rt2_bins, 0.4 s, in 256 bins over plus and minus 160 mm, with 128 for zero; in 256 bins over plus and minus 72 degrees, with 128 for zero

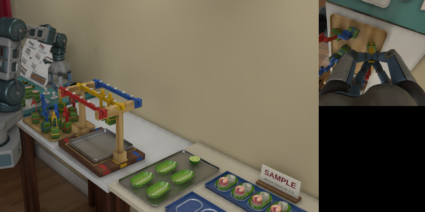R 390 367 151, 0 0 -100, 100 -7 0, 8, tips 0 -13 156, 14 0 156, 0 14 156, -15 0 156. Base. Camera 235 -1571 879, 31 87 -39, 95 -32 3

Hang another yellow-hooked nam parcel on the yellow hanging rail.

0 120 122 213 134 118 143 255 128 128 128 128 128 128 128 128 128 128 128 128 128 128 128
